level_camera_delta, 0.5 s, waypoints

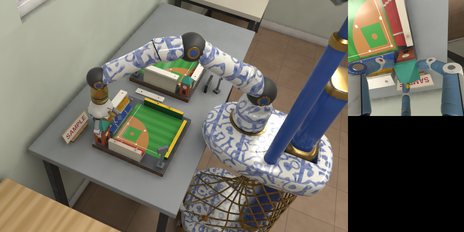R -166 993 806, 1 100 2, -93 2 -38, 53, tips 0 -36 138, 29 17 136, -29 17 137. Base. Camera 1934, 9 74 66, 99 -12 0

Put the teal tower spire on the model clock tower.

R500504499500500501485t500505499i494497498m505496498 B500500500
